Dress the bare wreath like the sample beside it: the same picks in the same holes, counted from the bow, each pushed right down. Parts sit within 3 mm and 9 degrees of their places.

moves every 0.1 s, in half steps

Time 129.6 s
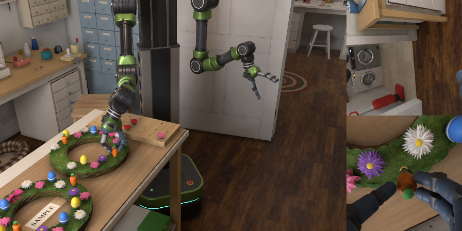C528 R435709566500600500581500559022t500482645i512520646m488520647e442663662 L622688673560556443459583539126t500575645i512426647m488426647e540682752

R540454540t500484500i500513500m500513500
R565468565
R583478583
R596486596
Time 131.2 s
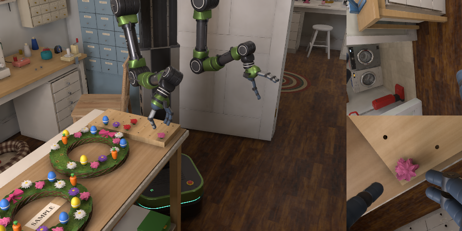C528 R484705611500600500581500559052t500465645i512534646m488534647e454676691 L622688674560556443459583539126t500575645i512426647m488426647e540682751

hold
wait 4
R498498500
hold
hold
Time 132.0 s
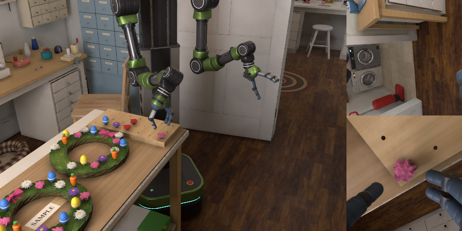C528 R484705612500600500581500559052t500465645i512534646m488534647e454676691 L622688673560556443459583539126t500575645i512426647m488426647e540682751

R498530500t500505500i500495500m500495500
R496560500
R496578500t500505500m500495500
R496572500t500505500i500495500m500495500
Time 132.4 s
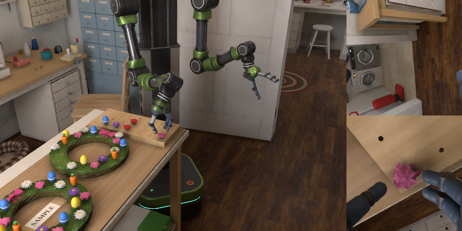C528 R484712611500600500581500559043t500470645i512530646m488530647e453677692 L622688673560556443459583539126t500575645i512426647m488426647e540682751

R498550502t500505500i500495500m500495500
Rt500505500m500495500
Rt500505500i500496500m500495500
Rt500505500i500496500m500495500
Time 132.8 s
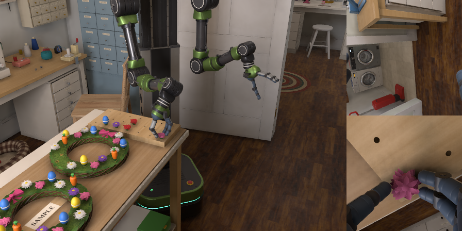C528 R484718611500600500581500559031t500476646i512524646m488524647e453677694 L622688673560556443459583539126t500575645i512426647m488426647e540682751

R498496502t500499500i500496500m500499500
R498488500t500504499i500498500m500496499
R498476500t500510497i500494499m500493498
R498462500t500515495i500492497m500490497
R498452502i500491497
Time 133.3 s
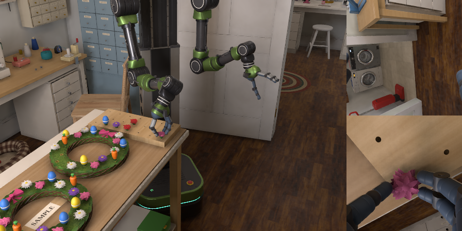C528 R484716611500600500581500559029t500477645i512524647m488524647e453677693 L622688673560556443459583539126t500575645i512426647m488426647e540682751

R496444502i500490497m500488497
R484436495i500489497
R467428487500502500500
R435428473
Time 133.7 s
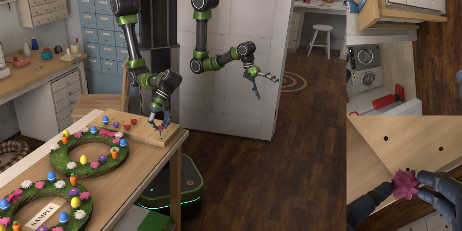C528 R482707611500600500581500559029t500478645i512524646m488523647e453676691 L622688673560556443459583539126t500575645i512426647m488426647e540682751

R407434460500504500500
R384446451500506500500
R370460445500506500500
R364474443500506500500
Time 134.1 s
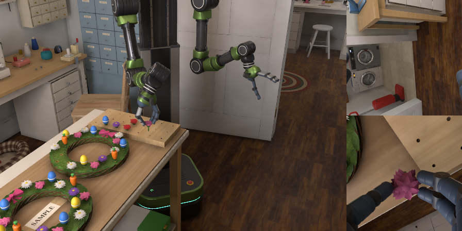C528 R467698604500600500582499557029t500478645i512524646m488523647e450676687 L622688673560556443459583539126t500575645i512426647m488426647e540682751

R362484441498506500500
R362492441498506500500
R362496443498506500500
R362498443500506502500
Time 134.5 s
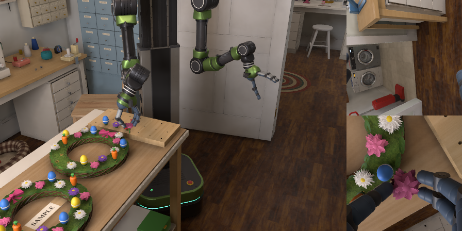C528 R446696595501600500584499554029t500478645i512524646m488523647e444674682 L622688673560556443459583539126t500575645i512426647m488426647e540682751

R360498442500506502500
R360500442500506502500
R360498442498506500500
R362498442498506500500
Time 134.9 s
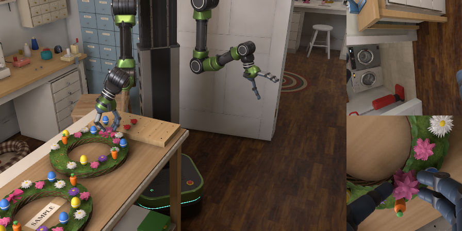C528 R427696587501600501585499552029t500478645i512524646m488523647e438671675 L622688673560556443459583539126t500575645i512426647m488426647e540682751

R362498442498506500500
R362500443498506502500
R362502443498506502500
R364506443498506502500
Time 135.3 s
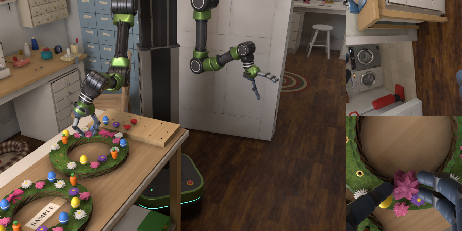C528 R406696578501600500587499549029t500478645i512524646m488523647e430666667 L622688673560556443459583539126t500575645i512426647m488426647e540682752

R364512443498506500500
R368524445500506500500
R374536447500506500500
R396542456
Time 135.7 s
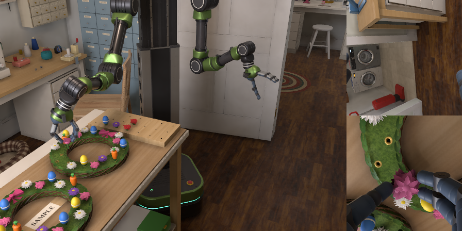C528 R383700568501600501589499546029t500478645i512524646m488523647e420658658 L621688673560556443459583539126t500575645i512426647m488426647e540682752

R421542467498504502500
R453530482
hold
hold
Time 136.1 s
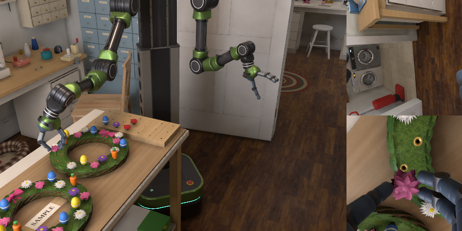C528 R373705563501600500589499545029t500478645i512524646m488523647e415653653 L621688673560556443459583539126t500575645i512426647m488426647e540682752

hold
hold
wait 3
R504496502
hold
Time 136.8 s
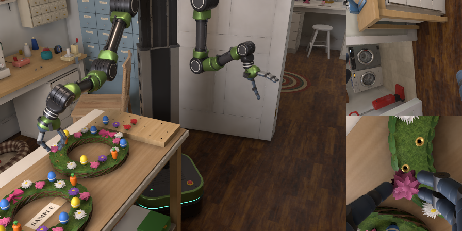C528 R372706563500600500589500545029t500478645i512524646m488523647e415653653 L621688673560556443459583539126t500575645i512426647m488426647e540682752

hold
hold
hold
R502518502
R502538502t500511497m500488496
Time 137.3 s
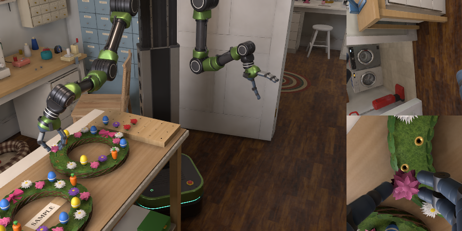C528 R372706563500600500589500545029t500478645i512524646m488523647e415653653 L621688673560556443459583539126t500575645i512426647m488426647e540682752

R502554502
R502558502
R502552502
R502542504
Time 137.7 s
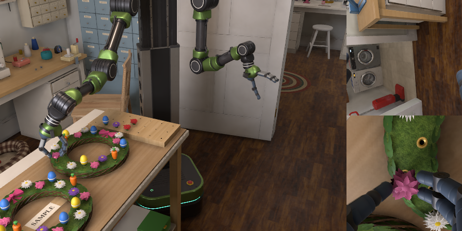C528 R372715563500600500589500545029t500477645i512523646m488523647e415652653 L621688673560556443459583539126t500575645i512426647m488426647e540682752

R502526504
R502514504
hold
hold
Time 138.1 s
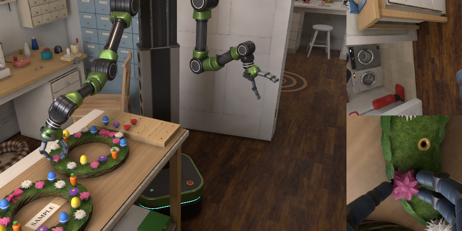C528 R373718563500600500589500545029t500477645i512523646m488523646e415652653 L622688674560556443459583539126t500575645i512426647m488426647e540682752

hold
hold
R502500502t500506499i500495499m500494499
R500496502502502500500t500499500i500499500m500499500
R500484502t500499500i500502500m500501500
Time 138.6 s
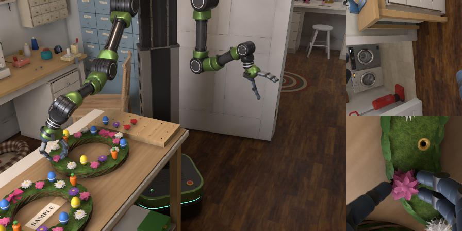C528 R373717563500600500590500544031t500475646i512524646m488523647e415652653 L622688673560556443459583539126t500575645i512426647m488426647e540682751

R500470502t500498500i500503500m500503500
R502452502t500497500i500504500m500504500
R504442508t500492500i500508500m500508500
R517440525t500491500i500508500m500508500
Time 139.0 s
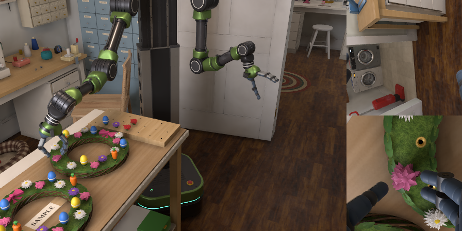C528 R373711563500600500590500544043t500470646i512530646m488529647e415652653 L621688673560556443459583539126t500575645i512426647m488426647e540682752

R532446547
R551458576
R568470599
R579478615m500501500
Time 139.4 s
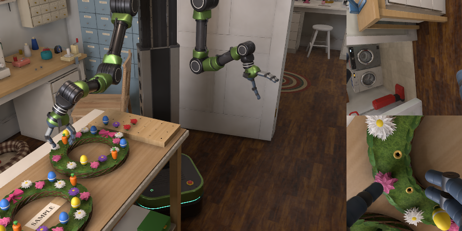C528 R380705574500600500590500544051t500465646i512534646m488533647e420661662 L621688673560556443459583539126t500575645i512426647m488426647e540682752

R583486623
R587490628
R587496628
R587498628
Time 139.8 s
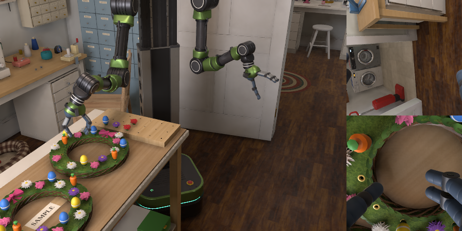C528 R394703593500600500590500544052t500465646i512534646m488534647e427673679 L622688673560556443459583539126t500575645i512426647m488426647e540682752

R585500627
R585500627
R585500627
R585500627
